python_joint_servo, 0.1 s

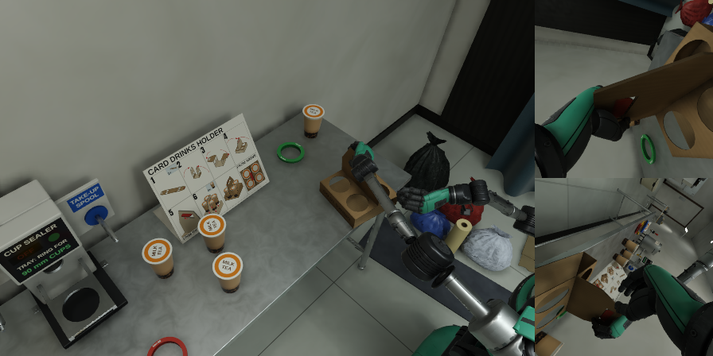R joints 41 32 -30 130 37 -57 -77, 556 -43 192, 97 5 -22, -10 98 -20, 18, tips 15 30 124, 21 63 125, 4 63 125, -12 64 121, -28 66 109. L joints 117 4 -125 41 -16 30 83, 773 -42 182, 67 -8 -74, -1 99 -12, 0, tips 17 -43 120, 20 -57 123, 4 -60 123, -12 -63 120, -27 -60 108. Torso joints 181. Base. Camera 261 850 1233, 47 -45 -76, -68 -73 1
right.servo_j([0.709, 0.567, -0.516, 2.261, 0.644, -0.994, -1.336])
right.gripper.move(0.018)
right.move_thumb(0.015, 0.030, 0.124)
right.move_index(0.021, 0.063, 0.125)
right.move_middle(0.004, 0.063, 0.125)
right.move_ring(-0.012, 0.064, 0.121)
right.move_little(-0.028, 0.066, 0.109)
left.servo_j([2.046, 0.069, -2.174, 0.710, -0.280, 0.531, 1.451])
left.gripper.move(0.000)
left.move_thumb(0.017, -0.043, 0.120)
left.move_index(0.020, -0.057, 0.123)
left.move_middle(0.004, -0.060, 0.123)
left.move_ring(-0.012, -0.063, 0.120)
left.move_little(-0.027, -0.060, 0.108)
torso.move(0.181)
base.move(0.000, 0.000, 0.000)

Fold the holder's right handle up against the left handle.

right.servo_j([0.709, 0.567, -0.516, 2.260, 0.644, -0.994, -1.336])
right.move_thumb(0.015, 0.031, 0.125)
right.move_middle(0.004, 0.064, 0.125)
right.move_ring(-0.012, 0.065, 0.121)
left.servo_j([2.053, 0.074, -2.186, 0.735, -0.283, 0.496, 1.469])
left.move_thumb(0.017, -0.062, 0.111)
left.move_index(0.020, -0.040, 0.116)
left.move_middle(0.005, -0.049, 0.120)
left.move_ring(-0.012, -0.062, 0.120)
left.move_little(-0.027, -0.061, 0.109)
